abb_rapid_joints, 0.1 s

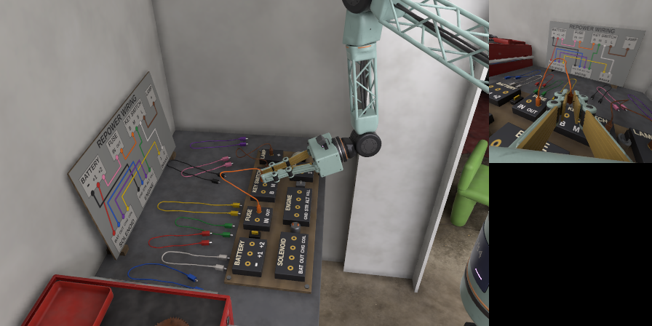R joints 52 75 118 -64 -79 -14, 696 -365 113, 92 26 -29, 27 -96 1, 14. Torso joints 332. Base. Camera 528 738 1027, 17 -77 -61, -98 -18 -6
MoveAbsJ [51.8,75.4,118.1,-64.3,-78.6,-13.6], vmax, fine, tool0;
g_MoveTo 14.2;
Set_torso [331.7];
Set_base [0.0,0.0,0.0];

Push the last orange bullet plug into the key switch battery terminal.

MoveAbsJ [52.0,77.6,116.8,-64.1,-80.0,-13.4], vmax, fine, tool0;
g_MoveTo 0.0;
